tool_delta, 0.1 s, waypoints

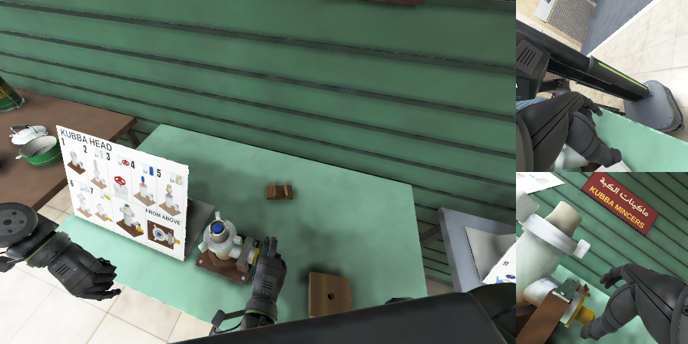R 19 536 155, 6 75 66, 29 -64 71, 70, tips 12 -2 105, 20 80 105, 5 80 105, -8 34 55, -18 33 50. L -322 494 96, 25 95 21, -65 1 76, 41, tips 12 -3 104, 13 -75 105, 5 -37 62, -8 -34 55, -18 -33 50. Base. Head -8 52. Camera 629, 0 78 62, 100 0 0

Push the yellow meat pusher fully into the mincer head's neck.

R447521499501500500501t500500500i500500500m500500500r500500500l500500499 L500500500500500500501t501500500i500499500m500500499r500499500l501500499 B500500500 E502500
